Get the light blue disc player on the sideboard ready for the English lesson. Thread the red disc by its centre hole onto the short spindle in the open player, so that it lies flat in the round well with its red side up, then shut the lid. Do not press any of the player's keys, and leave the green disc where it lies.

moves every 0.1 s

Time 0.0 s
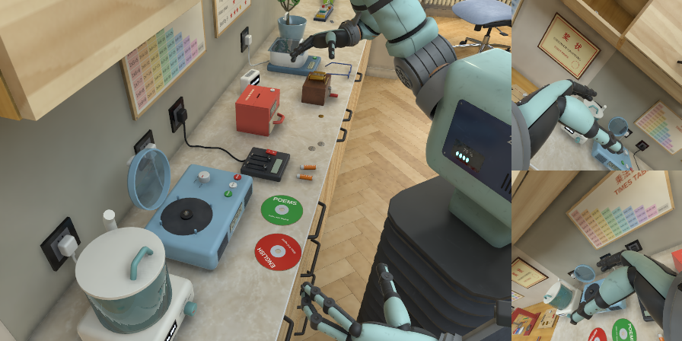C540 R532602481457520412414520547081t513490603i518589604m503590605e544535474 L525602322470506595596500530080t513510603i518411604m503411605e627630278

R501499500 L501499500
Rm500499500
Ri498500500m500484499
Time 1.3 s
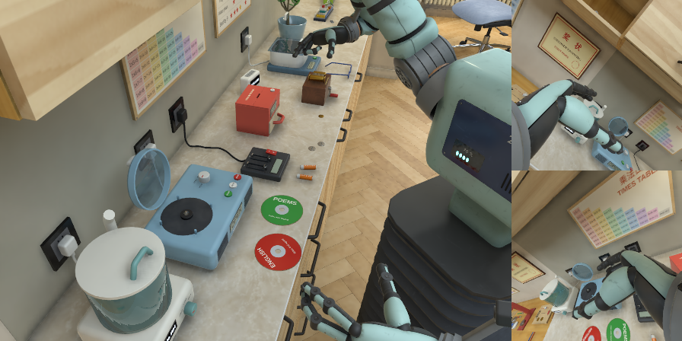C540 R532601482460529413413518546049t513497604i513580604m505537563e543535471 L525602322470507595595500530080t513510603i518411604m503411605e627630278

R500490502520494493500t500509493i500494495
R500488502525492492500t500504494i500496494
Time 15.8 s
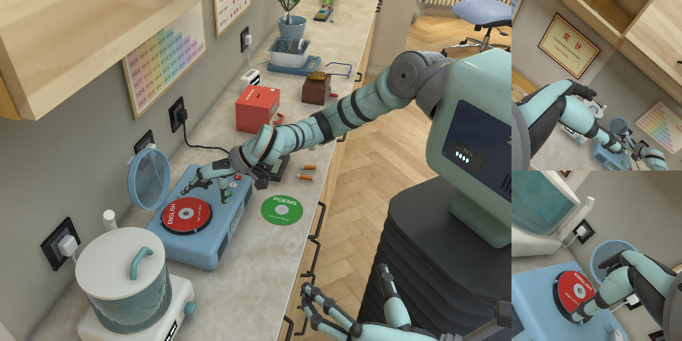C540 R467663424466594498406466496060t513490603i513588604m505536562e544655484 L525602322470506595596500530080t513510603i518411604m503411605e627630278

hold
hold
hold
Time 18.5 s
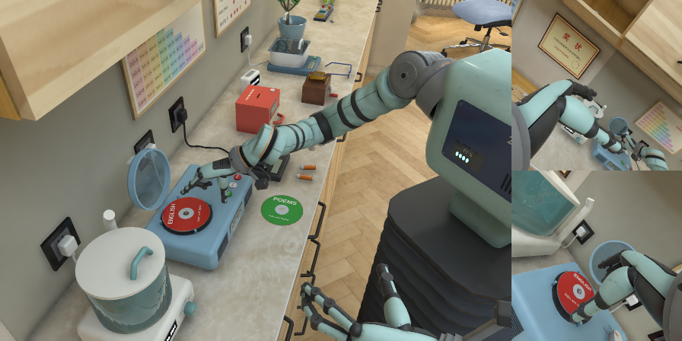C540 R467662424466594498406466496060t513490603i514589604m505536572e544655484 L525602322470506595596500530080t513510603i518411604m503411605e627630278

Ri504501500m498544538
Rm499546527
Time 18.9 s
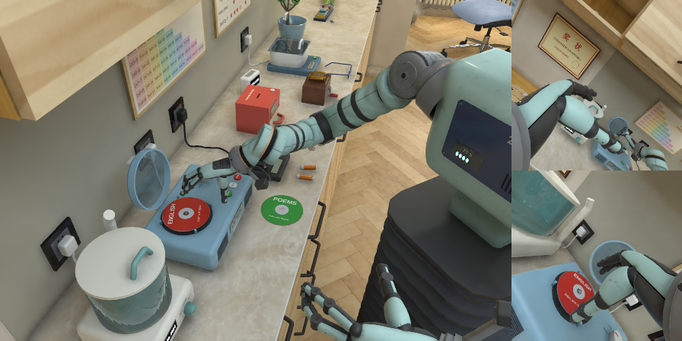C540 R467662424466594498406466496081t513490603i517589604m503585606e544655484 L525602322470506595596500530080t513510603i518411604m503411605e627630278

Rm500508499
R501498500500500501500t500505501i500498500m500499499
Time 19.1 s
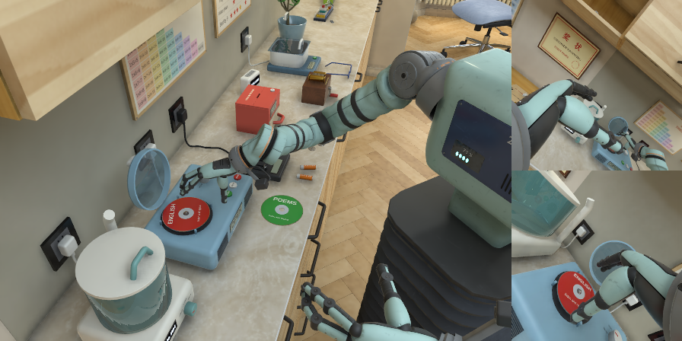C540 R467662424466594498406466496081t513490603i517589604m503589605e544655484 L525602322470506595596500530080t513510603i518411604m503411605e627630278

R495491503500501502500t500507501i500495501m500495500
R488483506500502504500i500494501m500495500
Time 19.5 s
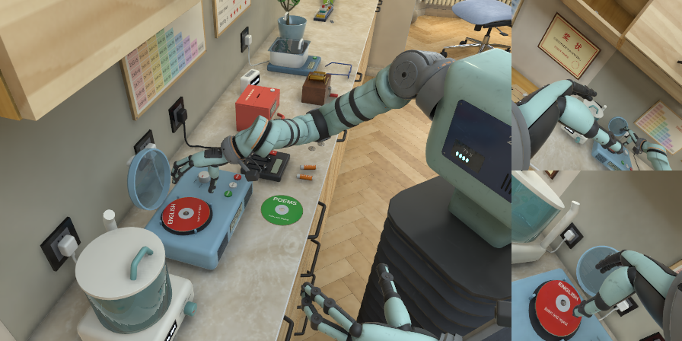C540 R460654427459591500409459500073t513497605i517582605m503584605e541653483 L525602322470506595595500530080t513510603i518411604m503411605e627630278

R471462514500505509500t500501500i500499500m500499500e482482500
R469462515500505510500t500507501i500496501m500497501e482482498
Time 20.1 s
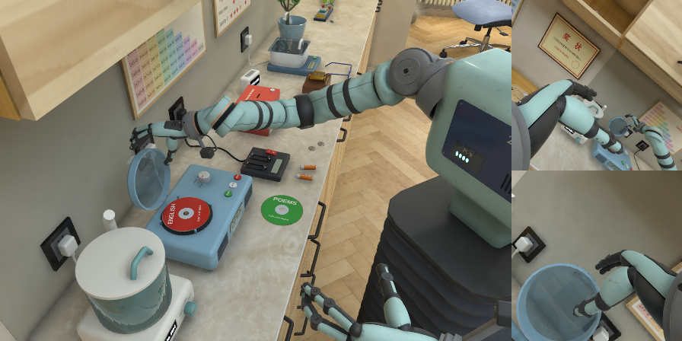C540 R437640437447585504415447506071t513498605i517581605m504581605e530641483 L525602322470507595595500530080t513510603i518411604m503411605e627630278

R484516507500500501500
R499518501
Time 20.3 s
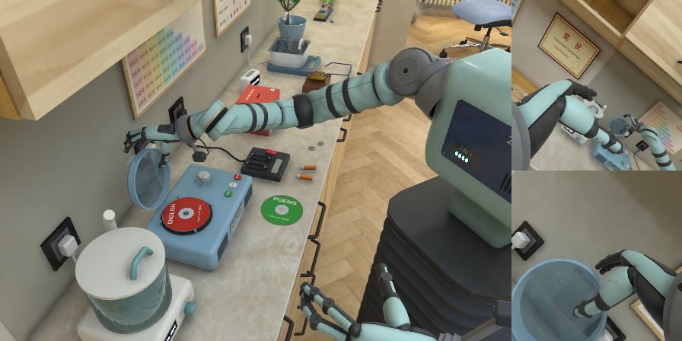C540 R432644438447585504415447506072t513497604i517582605m504581605e530640482 L524602322470507595595500530080t513510603i518411604m503411605e627630278

R513511496500500501500
R524501493500500502500
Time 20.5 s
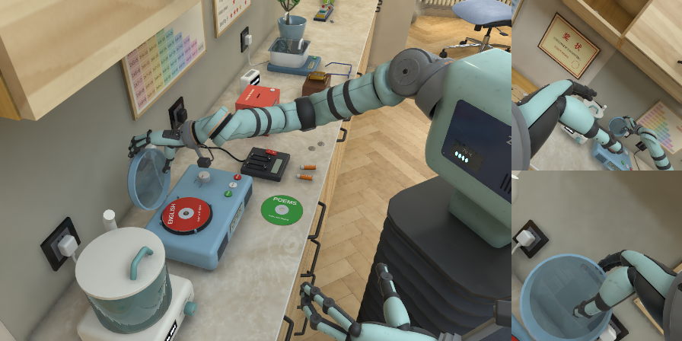C540 R436647437446584504416446506072t513497604i517582605m504581605e532643483 L524602322470507595596500530080t513510603i518411604m503411605e627630278

R533498489500500503500
R540500486500500504500i500499501e516517503
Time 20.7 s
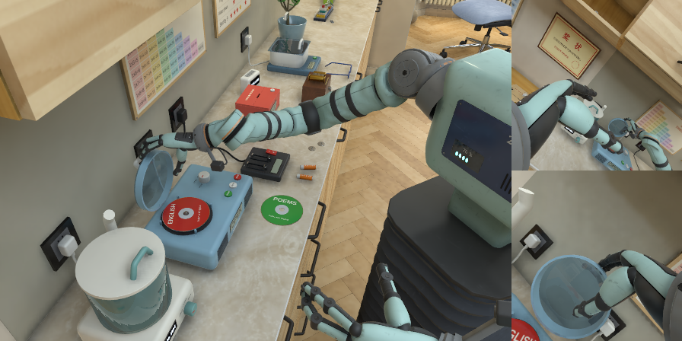C540 R444647434444583504418444506072t513497604i517582605m504581605e535646483 L525602322470507595596500530080t513510603i518411604m503411605e627630278

R542504486501500504500
R542510486501500504500i501499501
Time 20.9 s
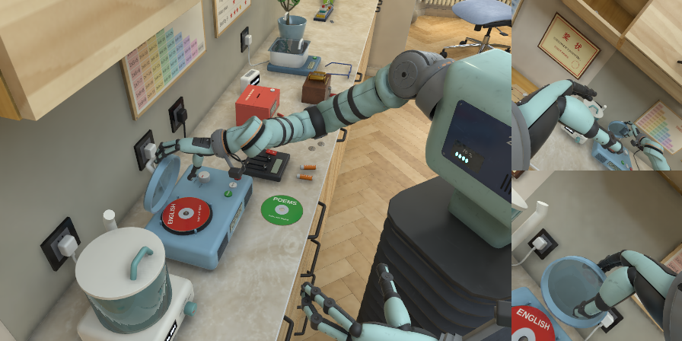C540 R453648431441581504420441506072t513497604i517582605m504581605e539650484 L525602322470506595596500530080t513510603i518411604m503411605e627630278

R540516486501500505500
R537521487500500505500i501499500
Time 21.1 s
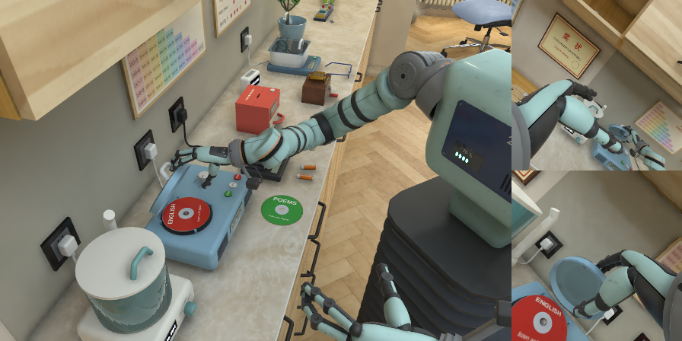C540 R461652428438578505422438506072t513497604i518582606m504581605e545656484 L525602322470506595596500530080t513510603i518411604m503411605e627630278

R534526488500500504500e525517500
R531530489501500504500i500499500e524514501
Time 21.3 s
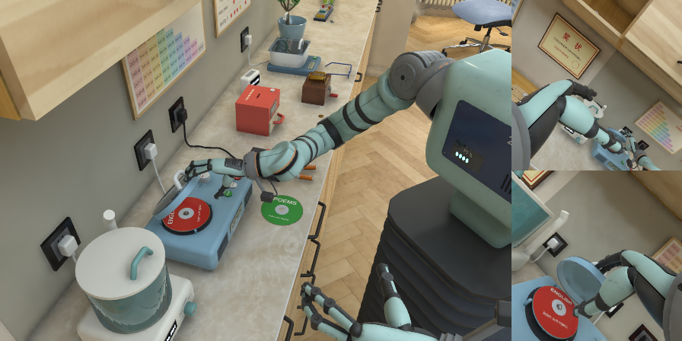C540 R468659426435576505424435506072t513497604i518582606m504581605e551659484 L525602322470506595596500530080t513510603i518411604m503411605e627630278

R525529492500500504500e521511500
R519526494500500504500e517509500
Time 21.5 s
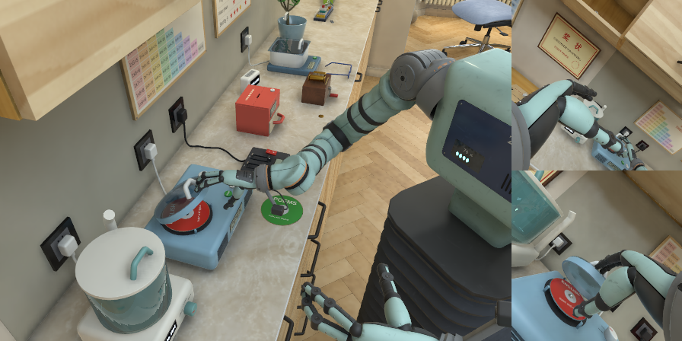C540 R473665424433574505426433506072t513497604i518581606m504581605e556662484 L525602322470506595596500530080t513510603i518411604m503411605e627630278

R513523496e513506500
R509520497500500502500e509504500
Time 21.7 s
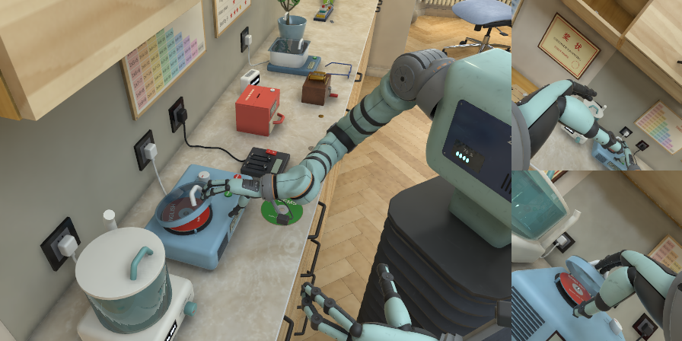C540 R475670423432573505428431506072t513497604i518581606m504581605e559664484 L525602322470506595596500530080t513510603i518411604m503411605e627630278

R507519499500500502500
R506518499500500502500
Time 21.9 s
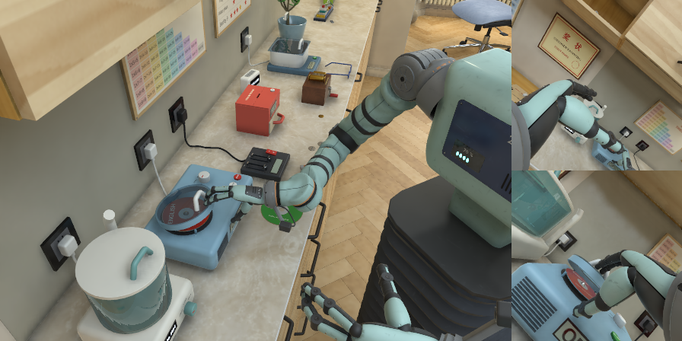C540 R477674422430571505429430506072t513497604i518581606m504581605e561664484 L525602322470506595596500530080t513510603i518411604m503411605e627630278

R505517499500500502500
R504516500
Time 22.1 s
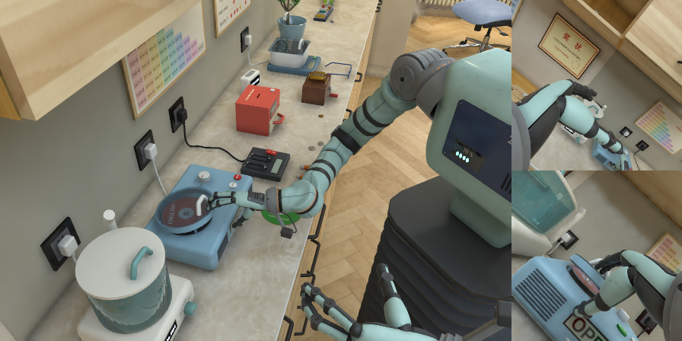C540 R478678422429570505430429506072t513497604i518581606m504581605e562665484 L525602322470506595596500530080t513510603i518411604m503411605e627630278

R503514500500500501500
R502511500
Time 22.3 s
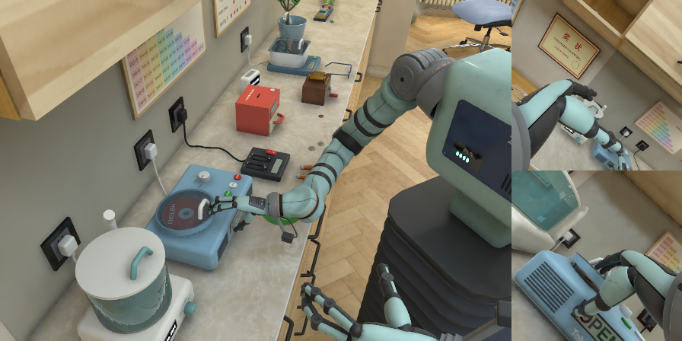C540 R478682422429570505430428506072t513497604i518581606m504581605e563666483 L525602322470506595596500530080t513510603i518411604m503411605e627630278

R502509500500500501500
R502509500
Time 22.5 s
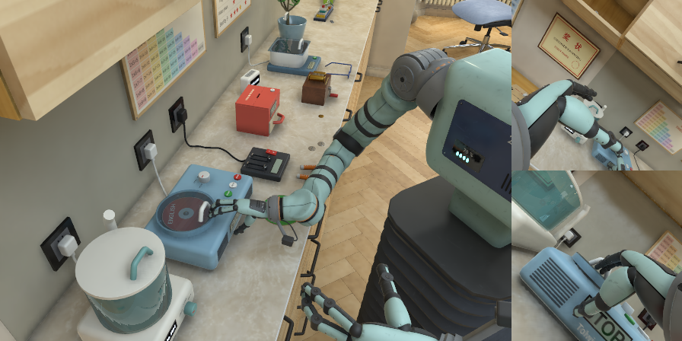C540 R478684422428569505431428506072t513497604i518581606m504581605e564666483 L525602322470506595596500530080t513510603i518411604m503411605e627630278

R501506500
hold
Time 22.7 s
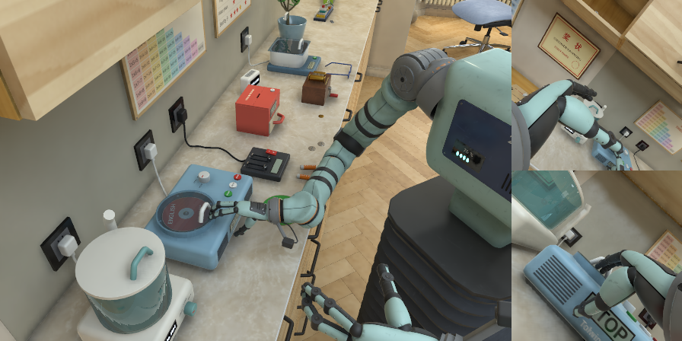C540 R478685422428569505431428506073t513497604i518583605m503583605e564667483 L525602322470506595596500530080t513510603i518411604m503411605e627630278

hold
R500500501
R500499501t500498500i499500500m500501500
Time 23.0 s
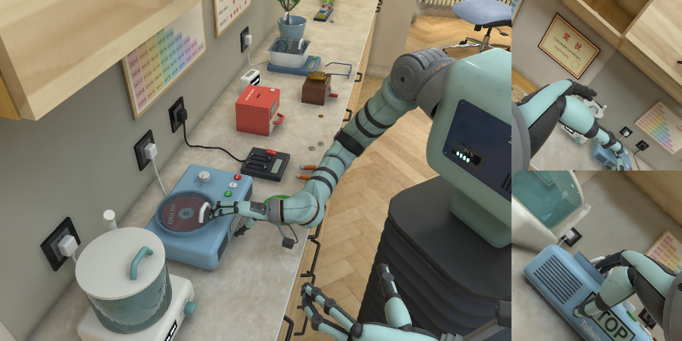C540 R478685422428569505431428506074t513497604i518583605m503583605e564667483 L525602322470506595596500530080t513510603i518411604m503411605e627630278

R505492500t500493499i499504500m500507501e498499503
R511482498500500500500t500493499i499506499m500508500
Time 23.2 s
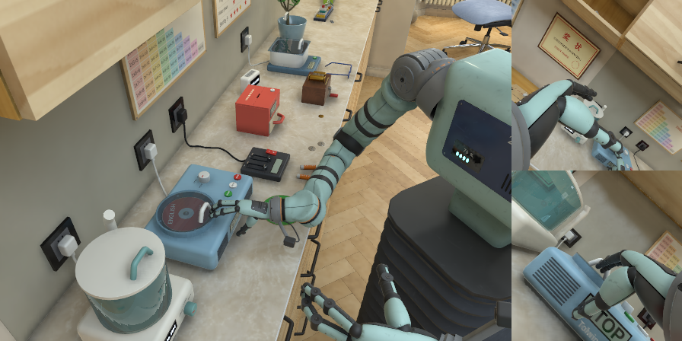C540 R480683421428569505431428505081t513492604i517586605m503587606e564666483 L525602322470506595596500530080t513510603i518411604m503411605e627630278

R518472495500500501500i500505499m500505500
R524465492500500503500
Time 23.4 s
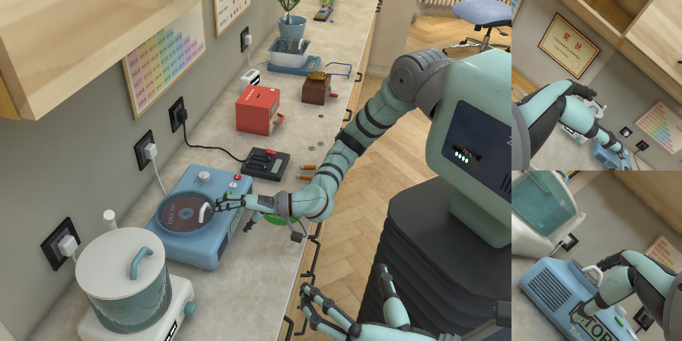C540 R484676420427569505432427505081t513489603i517589604m503590605e566667483 L524602322470506595596500530080t513510603i518411604m503411605e627630278

R527462491501500504500e508504496
R527461491501500504500e506504494
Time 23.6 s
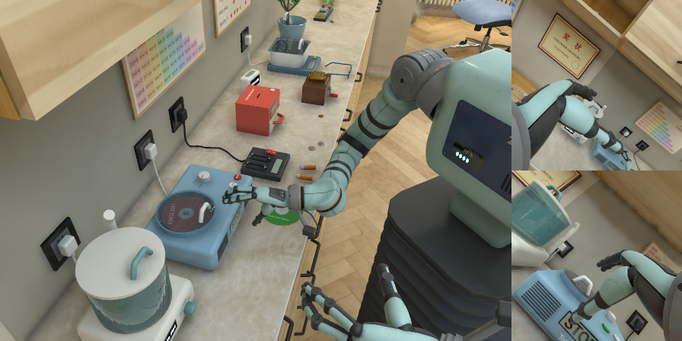C540 R490668418425566506434425505081t513489603i517589604m503590605e568668483 L525602322470506595596500530080t513510603i518411604m503411605e627630278

R522467493500500503500e505504493
R516476495500500503500e503503493
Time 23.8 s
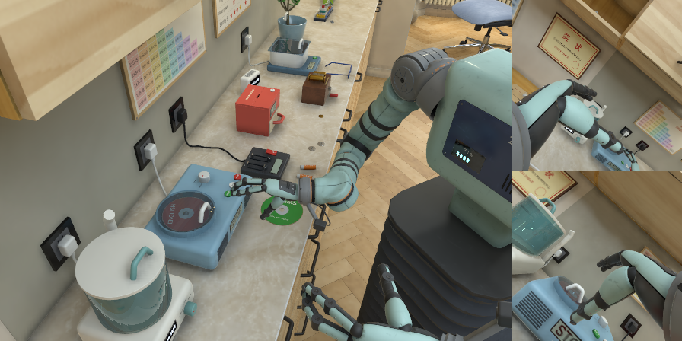C540 R495661416424565506435424505081t513489603i517589604m503590605e569669481 L525602322470506595596500530080t513510603i518411604m503411605e627630278

R509487498
R504495500
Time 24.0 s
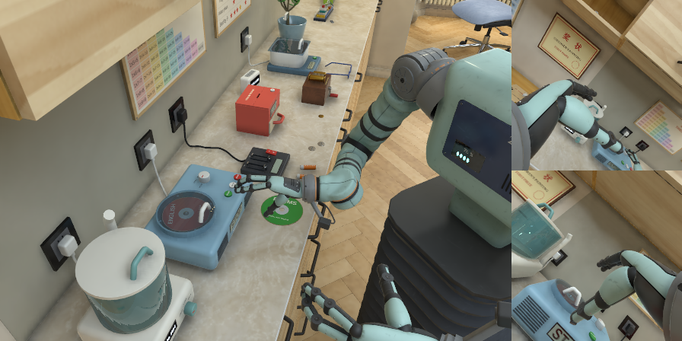C540 R496659416423564506436423505081t513489603i517589604m503590605e570669480 L525602322470506595596500530080t513510603i518411604m503411605e627630278

R501498501
hold
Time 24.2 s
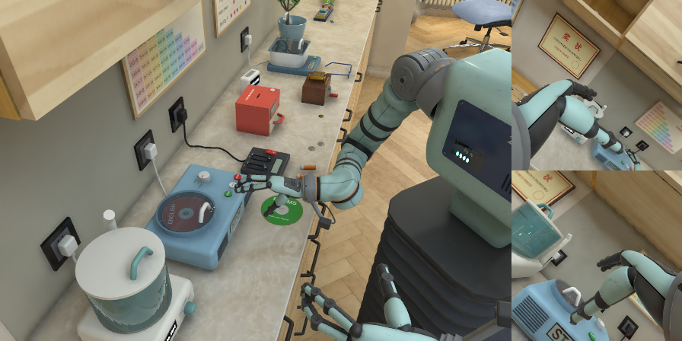C540 R496659416423564506436423505081t513489603i517589604m503590605e570669480 L525602322470506595596500530080t513510603i518411604m503411605e627630278

hold
hold
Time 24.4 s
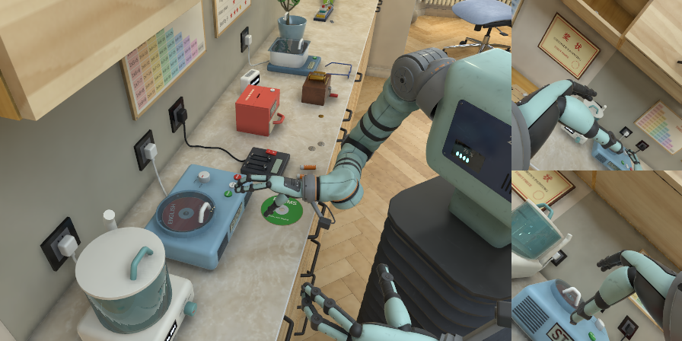C540 R496659416423564506436423505081t513489603i517589604m503590605e570669480 L525602322470506595596500530080t513510603i518411604m503411605e627630278

hold
hold
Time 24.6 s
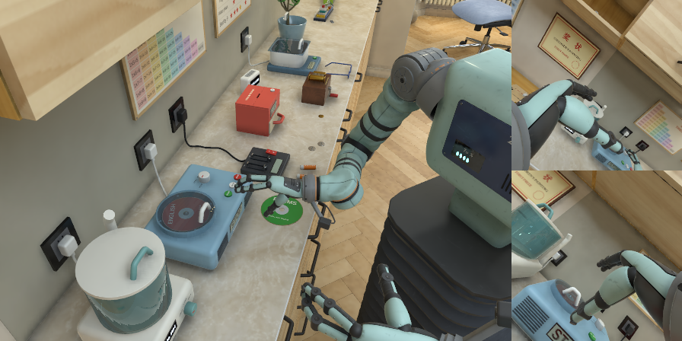C540 R496659416423564506436423505081t513489603i517589604m503590605e570669480 L525602322470506595596500530080t513510603i518411604m503411605e627630278

hold
hold
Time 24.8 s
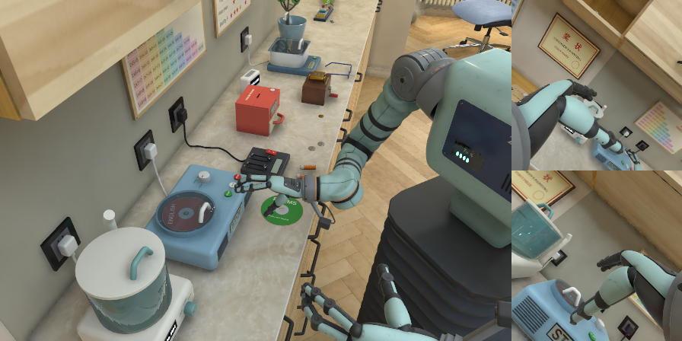C540 R496659416423564506436423505081t513489603i517589604m503590605e570669480 L525602322470506595596500530080t513510603i518411604m503411605e627630278

done
